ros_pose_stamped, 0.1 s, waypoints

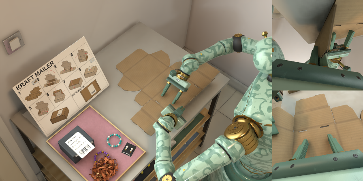R 506 59 18, 9 71 -70, 99 -12 0, 60. L 406 108 63, 4 -88 -47, 93 -13 34, 3. Base. Camera 52 969 1463, 34 -48 -81, -81 -59 0
right_pose: {position: {x: 0.5058, y: 0.0586, z: 0.0182}, orientation: {x: -0.690, y: -0.611, z: -0.291, w: 0.257}}
right_gripper: {position: 0.0600}
left_pose: {position: {x: 0.4060, y: 0.1079, z: 0.0629}, orientation: {x: 0.700, y: 0.495, z: -0.276, w: 0.435}}
left_gripper: {position: 0.0028}
base: {forward: 0.0000, left: 0.0000, turn_left: 0.000}

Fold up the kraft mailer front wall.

right_pose: {position: {x: 0.5351, y: 0.0181, z: 0.0582}, orientation: {x: -0.693, y: -0.612, z: -0.285, w: 0.254}}
left_pose: {position: {x: 0.4310, y: 0.1075, z: 0.0679}, orientation: {x: 0.653, y: 0.569, z: -0.378, w: 0.328}}
left_gripper: {position: 0.0001}
base: {forward: -0.0001, left: 0.0004, turn_left: 0.000}
